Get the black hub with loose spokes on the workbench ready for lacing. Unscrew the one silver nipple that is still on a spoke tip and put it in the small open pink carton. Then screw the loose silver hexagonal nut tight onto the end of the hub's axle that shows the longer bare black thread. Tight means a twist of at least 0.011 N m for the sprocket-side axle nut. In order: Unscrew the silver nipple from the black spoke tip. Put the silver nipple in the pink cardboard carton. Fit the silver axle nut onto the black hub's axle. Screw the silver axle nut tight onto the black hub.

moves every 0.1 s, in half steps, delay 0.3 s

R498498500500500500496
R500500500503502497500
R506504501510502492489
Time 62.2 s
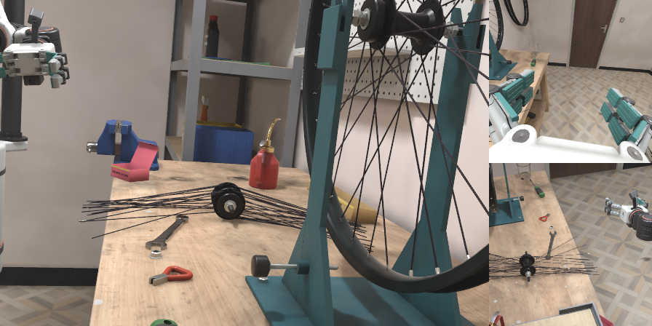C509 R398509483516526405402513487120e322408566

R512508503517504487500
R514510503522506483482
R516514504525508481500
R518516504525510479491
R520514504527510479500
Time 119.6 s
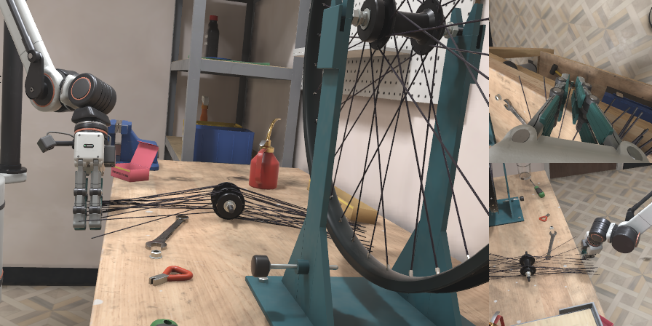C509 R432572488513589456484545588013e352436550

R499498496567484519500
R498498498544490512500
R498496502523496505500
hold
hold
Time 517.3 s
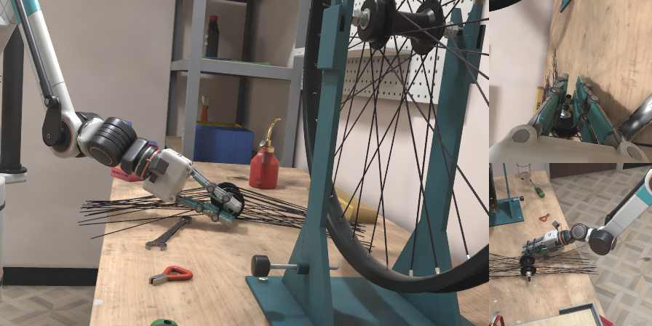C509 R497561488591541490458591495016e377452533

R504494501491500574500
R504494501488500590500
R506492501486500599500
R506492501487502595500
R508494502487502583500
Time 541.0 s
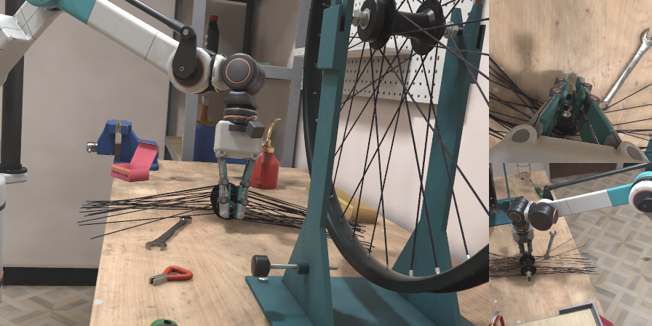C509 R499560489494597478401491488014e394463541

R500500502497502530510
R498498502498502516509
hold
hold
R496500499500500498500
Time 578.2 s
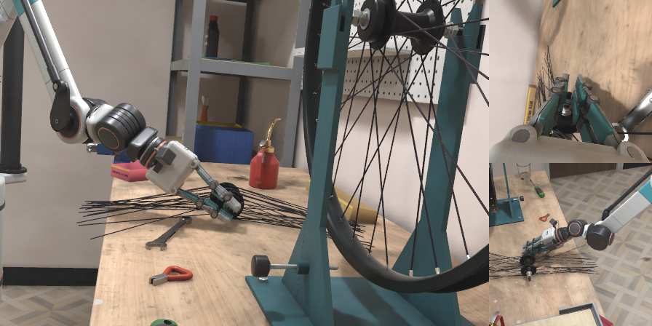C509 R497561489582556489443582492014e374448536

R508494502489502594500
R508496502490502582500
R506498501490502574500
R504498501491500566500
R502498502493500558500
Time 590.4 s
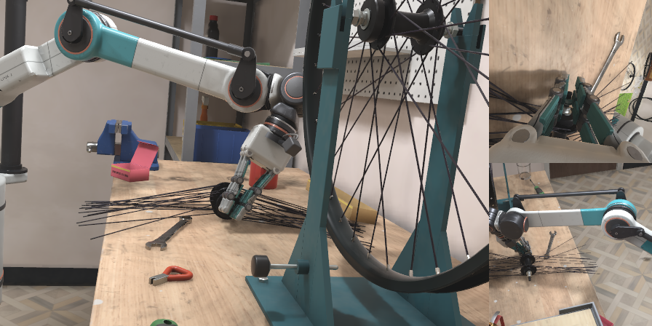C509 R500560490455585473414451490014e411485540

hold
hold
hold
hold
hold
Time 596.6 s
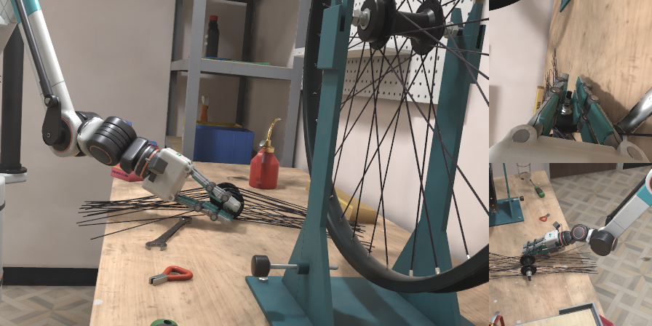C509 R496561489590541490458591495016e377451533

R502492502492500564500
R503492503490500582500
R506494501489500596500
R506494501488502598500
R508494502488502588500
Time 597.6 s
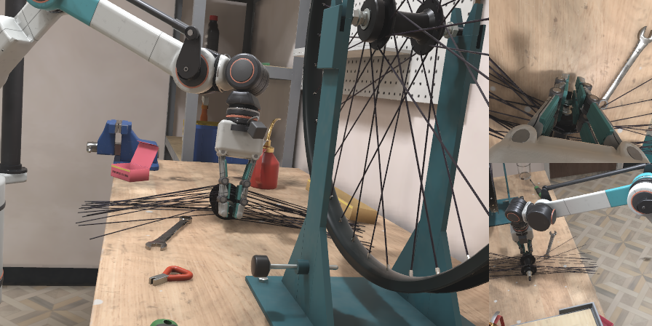C509 R499560489497598479401494488014e392461541

R502500500496500534510
R500500500498500520509
R498500502500500508500
hold
R498498500500500500500
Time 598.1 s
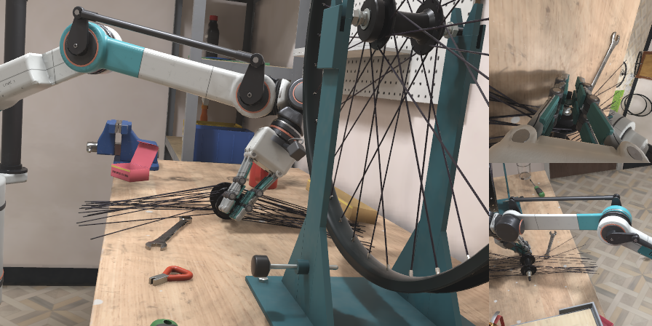C509 R500560490450582473416446490017e414491540

hold
hold
hold
R496498499502500480500
R494496501505500460500
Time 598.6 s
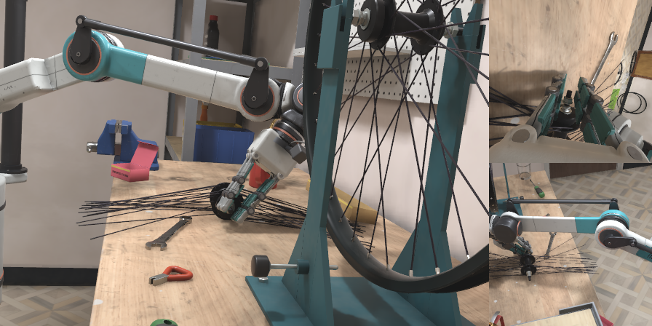C509 R500560490448581473418444490023e416495540

R490492500507500452500
R492494498508500446500
R494496499508500438500
R492494500507500432500
R490494500509500424500
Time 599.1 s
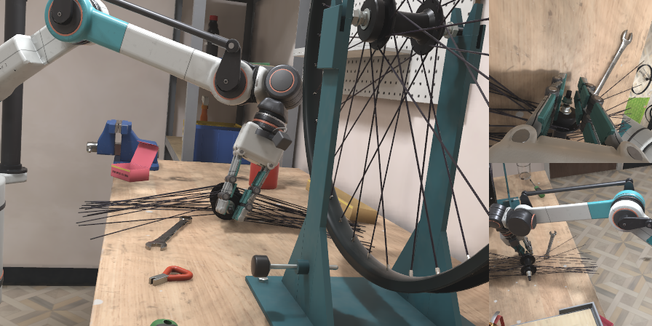C509 R499560490473593476405470489023e405476540

R490498498512500409500
R490500498513498396500
R488498497512500400500
R490500498512500410500
R495500497510500430500
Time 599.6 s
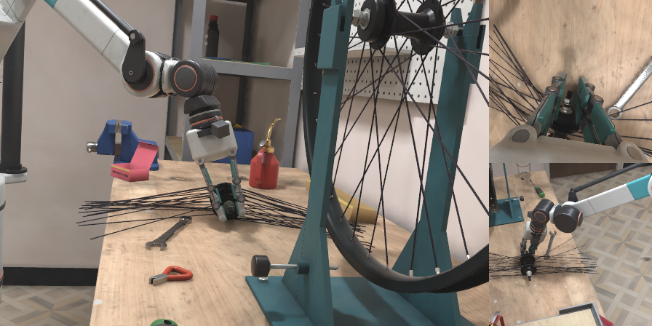C509 R498561490536592483407534489023e378449542

R497500497505500452477
R496500499502500474500
hold
hold
hold
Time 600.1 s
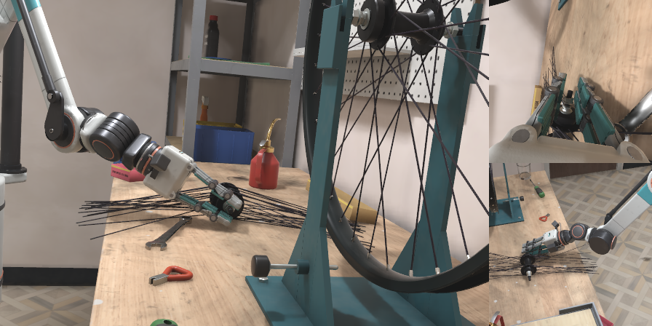C509 R497561490589544490455589494023e376450534

R500496500498500516500
R500494500496500536500
R502494502493498558500
R503492503491500576500
R504492501489502592500
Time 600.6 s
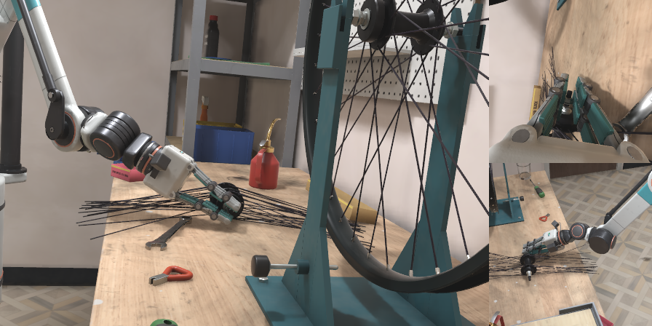C509 R497561489586549489450586494016e375450534

R506492501488502600500
R506492501487502593500
R506494501490500580500
R506496501492500572500
R503498503491502566500
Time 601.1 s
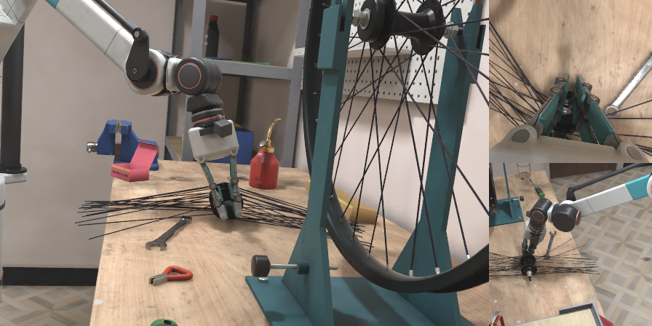C509 R498560490532593484405530488014e379450542

R503500503493502558500
R503500503495500550500
R502500502496500538500
R500500502496500526510
R498500500499500512509
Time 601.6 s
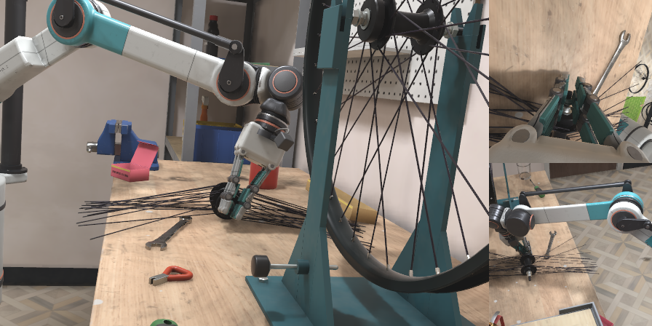C509 R500560490462589474410458489014e406478540

hold
hold
R498500500502500492500
R498498500504500474500
R494494501505500458500
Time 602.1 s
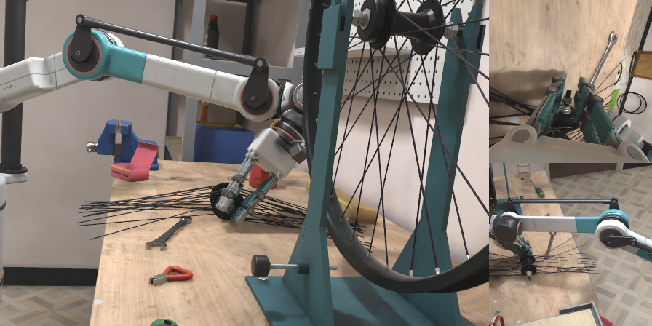C509 R500560490448581473418444490023e416495540

R490492500507500452500
R492494498506500444500
R494496499508500436500
R492494500510500430500
R490496498510500418500
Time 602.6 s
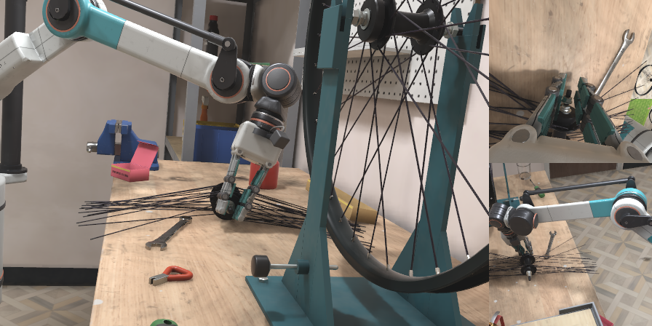C509 R499560490476594476404473489023e404474540

R490500498512500402500
R488498499513498398500
R490498498511500404500
R493500496511500414500
R495502497508500436500
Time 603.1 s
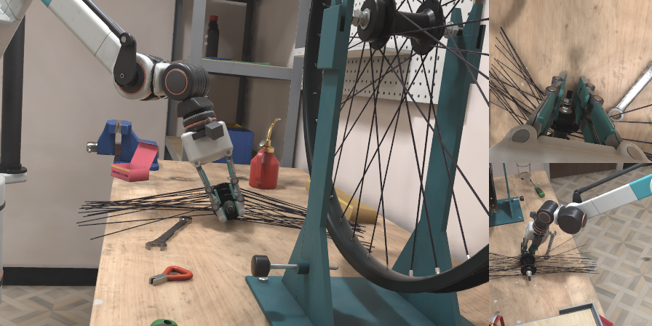C509 R498561490550585485413549490023e376448542

R495500497505500460477
R496498499502500480500
R498498500
hold
hold
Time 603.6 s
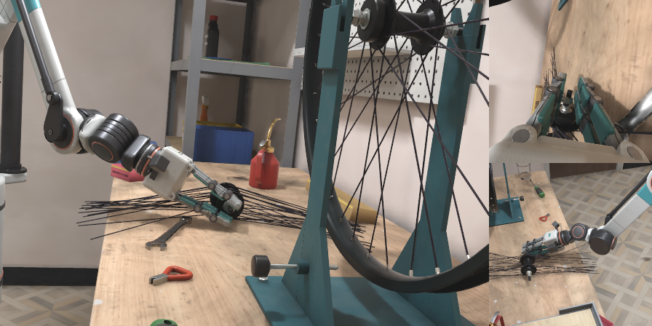C509 R496561489590542490457590495023e376450534

hold
R498498502499500504500
R500496502497500522500
R500494502495498542500
R502492502492500564500
R503492503490500582500
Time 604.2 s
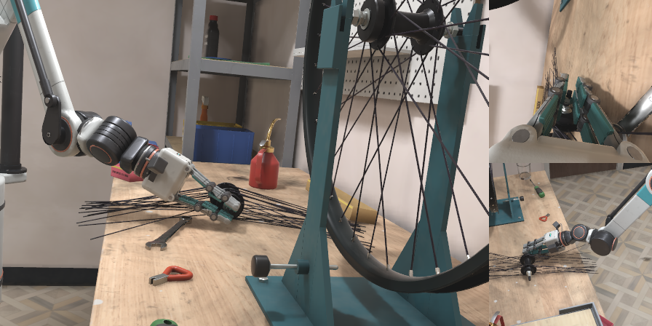C509 R496561489590542490457590495016e376451534

R506494501489500596500
R506494501488502600500
R506494501488502590500
R506496501489502577500
R504496501490502572500
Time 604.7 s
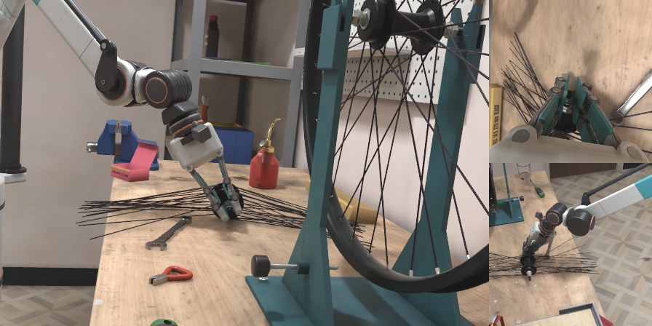C509 R497560490545588486411544488014e375448542

R502498500492502564500
R502498500491500557500
R500498500493500548500
R500498502496502534510
R498498502498502520509
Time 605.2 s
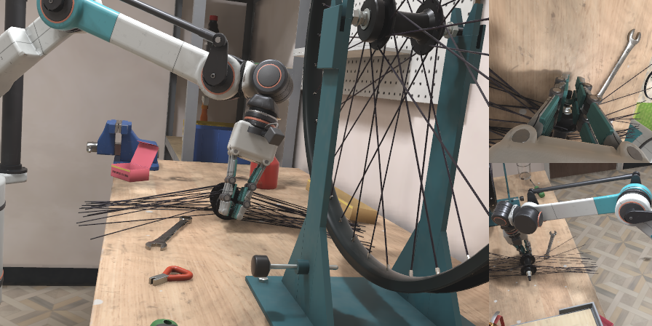C509 R499560490473593476405470488014e403473540

R498498502498500508500
hold
hold
hold
R497496497502500480500
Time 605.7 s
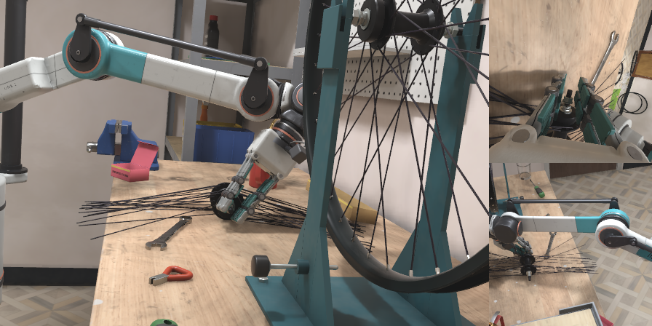C509 R500560490448581473418444490023e415494540

R495494497505500460500
R490490498507500452500
R492492498506500446500
R494496499508500436500
R492494498510500430500
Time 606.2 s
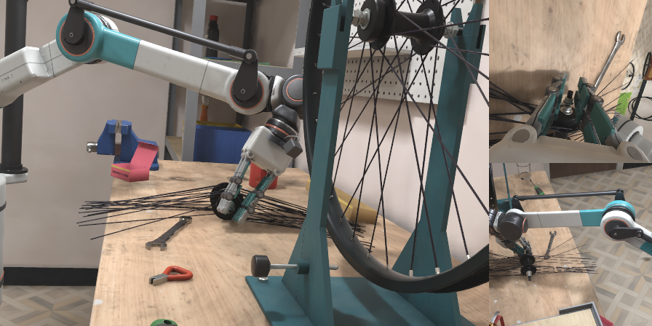C509 R500560490461588474410457489023e409482540

R490496498509500422500
R490500498513500407500
R488498499513500396500
R488498497512500402500
R492500498512500412500
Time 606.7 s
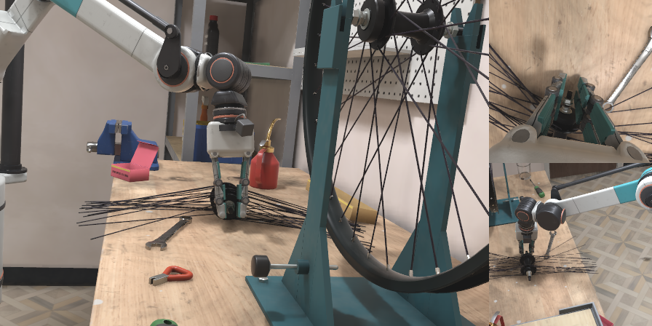C509 R499560490519596481402517488023e383453542

R495500497509500432500
R495500497504500454477
R496500499501500476500
R496498499502500492500
hold
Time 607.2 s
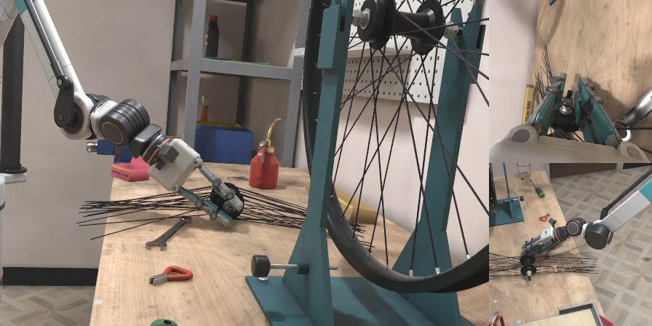C509 R497561489585551489448585494023e374449536

R498496502500500502500
R498494500498500518500
R500494500496500536500
R502492502493500560500
R503492503492500580500
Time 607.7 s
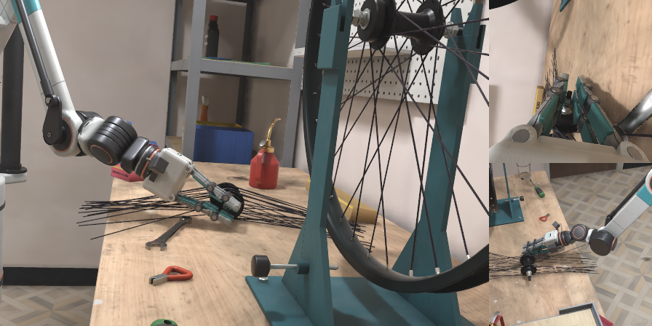C509 R497561489590542489457590495016e376451534

R504492501489500594500
R506492501488500600500
R506492501488502591500
R506494501489502577500
R506496501490502572500
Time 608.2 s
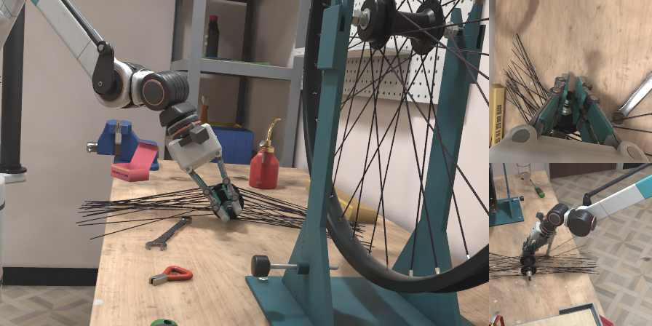C509 R497560490547587486412546489014e375447541

R503498503492500564500
R503500503493500558500
R502500502495502550500
R502500502496500538500
R500500500497500522510
